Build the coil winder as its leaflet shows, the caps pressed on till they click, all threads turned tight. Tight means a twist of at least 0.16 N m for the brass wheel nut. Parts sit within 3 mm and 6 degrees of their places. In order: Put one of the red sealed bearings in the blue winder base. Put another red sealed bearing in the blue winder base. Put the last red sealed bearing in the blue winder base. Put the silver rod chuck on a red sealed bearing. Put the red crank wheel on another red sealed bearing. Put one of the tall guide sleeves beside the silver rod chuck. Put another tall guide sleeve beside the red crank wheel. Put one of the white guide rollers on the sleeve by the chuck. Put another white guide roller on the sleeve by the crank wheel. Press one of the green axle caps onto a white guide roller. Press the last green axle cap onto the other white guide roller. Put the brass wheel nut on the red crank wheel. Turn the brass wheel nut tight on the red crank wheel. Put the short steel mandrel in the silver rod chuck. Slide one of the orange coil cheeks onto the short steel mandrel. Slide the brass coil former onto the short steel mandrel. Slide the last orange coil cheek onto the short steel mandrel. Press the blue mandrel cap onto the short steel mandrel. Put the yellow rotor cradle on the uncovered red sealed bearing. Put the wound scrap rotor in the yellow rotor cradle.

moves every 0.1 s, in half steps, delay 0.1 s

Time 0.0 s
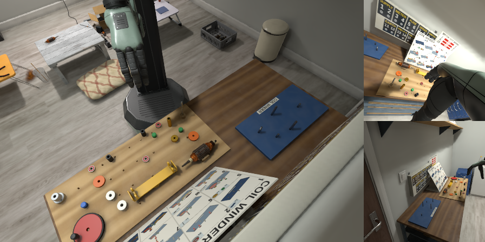C557 R461604371500600500523500403115t519487648i527625649m505626650r484626645e441618447

hold
B503500500
B513500500
B525500500
B535500500
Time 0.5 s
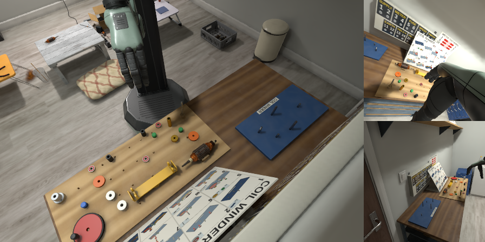C557 R462603369500600499523499403115t519487648i527625649m505626650r484626645e441618445

B544500500
B550500499
B553500499
B553500500
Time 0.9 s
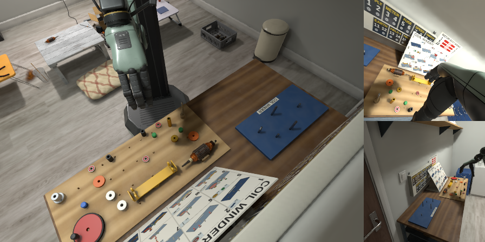C557 R467604348500600500523500403115t519487648i527625649m505626650r484626645e446618427

B550500500
B544500500
B537500500
B526500500
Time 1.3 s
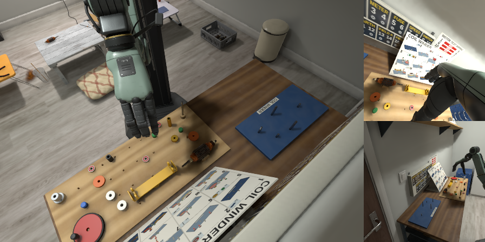C557 R472605327500600500523500403115t519487648i527625649m505626650r484626645e451618405

B513500500
hold
hold
hold
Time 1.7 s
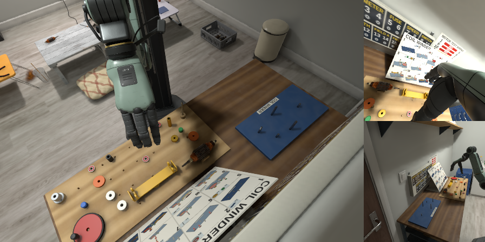C557 R473604322500600500523500403115t519487648i527625649m505626650r484626645e452618398

hold
hold
Rm500499500
Ri497500500m500482500r500490501
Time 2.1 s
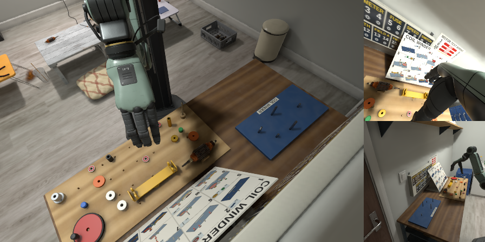C557 R473604322500600500523500403115t519487648i527625649m505626650r484626645e452618398

Ri495500500m500452485r500456495
Ri494500499m502437458r502427464
Ri495500499m503451445r503440441
Rm503478459r503472448
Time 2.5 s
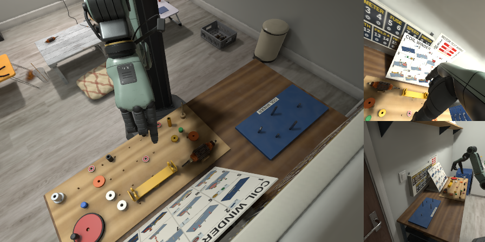C557 R473604322500600500523500403087t519487648i521622650m506564620r485561623e452618398

Rr501497472
Rm500499494r500500490
Rr500500495
R492506498t500503501i500498500
